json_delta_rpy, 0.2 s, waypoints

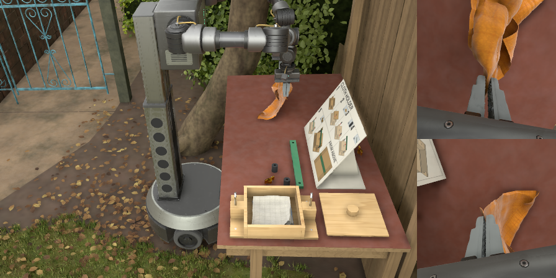R 521 -85 956, 0 0 -100, -100 -2 0, 2. L 516 146 955, 1 0 -100, -100 1 -1, 7. Base. Camera 359 -1811 1968, -10 80 -59, 99 9 -5

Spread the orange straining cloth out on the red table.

{"right": {"position": {"x": -14.0, "y": 0.5, "z": 22.8}, "rotation": {"roll": 0.0, "pitch": 0.2, "yaw": 0.6}, "grip": 0.03}, "left": {"position": {"x": -13.5, "y": 5.5, "z": 23.8}, "rotation": {"roll": 0.0, "pitch": 0.7, "yaw": 1.5}}, "base": {"forward": 0.7, "left": 0.0, "turn_left": 0.0}}
